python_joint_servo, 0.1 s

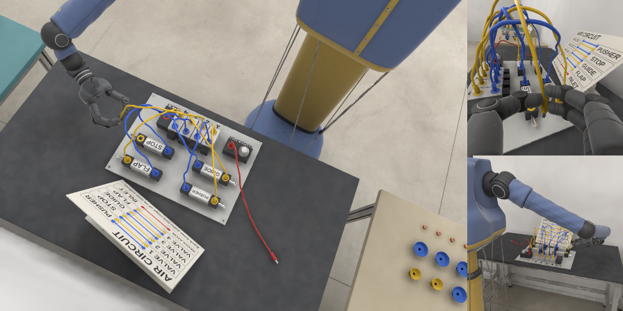R joints 28 61 -35 65 -70 47 90, 724 -534 159, 26 90 -36, 97 -24 8, 2, tips 0 -15 157, 15 7 161, -15 14 160. Torso joints 923. Base. Camera 977 -18 1251, -33 -9 -94, -53 84 10
arm.servo_j([0.487, 1.060, -0.612, 1.134, -1.221, 0.820, 1.568])
arm.gripper.move(0.002)
arm.move_thumb(0.000, -0.015, 0.157)
arm.move_index(0.015, 0.007, 0.161)
arm.move_middle(-0.015, 0.014, 0.160)
torso.move(0.923)
base.move(0.000, 0.000, 0.000)

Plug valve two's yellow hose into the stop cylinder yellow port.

arm.servo_j([0.403, 1.017, -0.526, 1.110, -1.207, 0.911, 1.634])
arm.gripper.move(0.000)
arm.move_thumb(0.000, 0.000, 0.148)
arm.move_index(0.015, -0.008, 0.151)
arm.move_middle(-0.015, -0.001, 0.152)
